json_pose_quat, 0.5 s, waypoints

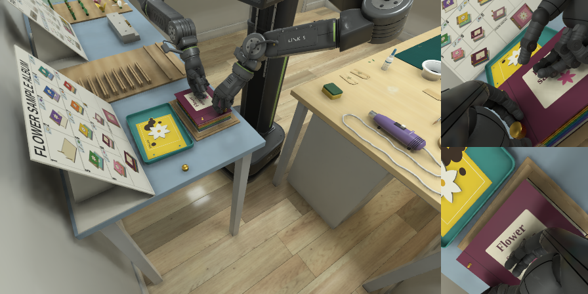R 449 164 886, 23 95 -21, -5 -21 -98, 18, tips 13 24 104, 20 55 105, 5 55 105, -8 34 56, -18 33 50. L 424 242 859, -3 0 -100, -98 21 3, 22, tips 13 -23 104, 20 -59 105, 5 -57 105, -8 -34 55, -18 -33 49. Base. Camera 845 656 1368, -45 -46 -77, -72 69 1
{"right": {"position": [0.449, 0.164, 0.886], "rotation": [0.622, -0.774, 0.092, -0.076], "gripper": 0.018, "thumb": [0.013, 0.024, 0.104], "index": [0.020, 0.055, 0.105], "middle": [0.005, 0.055, 0.105], "ring": [-0.008, 0.034, 0.056], "little": [-0.018, 0.033, 0.050]}, "left": {"position": [0.424, 0.242, 0.859], "rotation": [0.012, 0.629, -0.777, -0.009], "gripper": 0.022, "thumb": [0.013, -0.023, 0.104], "index": [0.020, -0.059, 0.105], "middle": [0.005, -0.057, 0.105], "ring": [-0.008, -0.034, 0.055], "little": [-0.018, -0.033, 0.049]}, "base": [0.000, 0.000, 0.000]}

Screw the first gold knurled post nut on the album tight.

{"right": {"position": [0.450, 0.163, 0.881], "rotation": [0.624, -0.772, 0.092, -0.077], "gripper": 0.022, "thumb": [0.013, 0.025, 0.104], "middle": [0.005, 0.062, 0.106]}, "left": {"position": [0.428, 0.241, 0.859], "rotation": [0.001, 0.824, -0.566, -0.001], "gripper": 0.011, "thumb": [0.013, -0.027, 0.105], "index": [0.020, -0.050, 0.105], "middle": [0.005, -0.052, 0.105], "little": [-0.018, -0.033, 0.050]}}
